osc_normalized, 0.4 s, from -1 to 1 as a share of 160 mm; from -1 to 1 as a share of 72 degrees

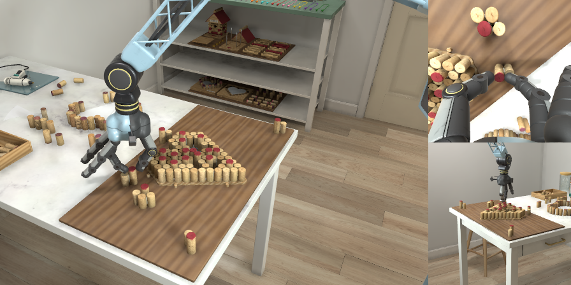R 836 -214 75, 3 1 -100, 94 33 3, 19, tips 0 -22 176, 30 121 160, 0 20 178, -30 125 157. Camera 534 640 722, 7 -84 -54, -99 -10 2

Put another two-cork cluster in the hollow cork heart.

[0.002, 0.000, 0.054, 0.000, 0.000, 0.000, 0.98, 0.000, 0.022, -0.013, 0.000, -0.085, 0.070, 0.000, -0.044, -0.021, 0.000, -0.062, 0.049]
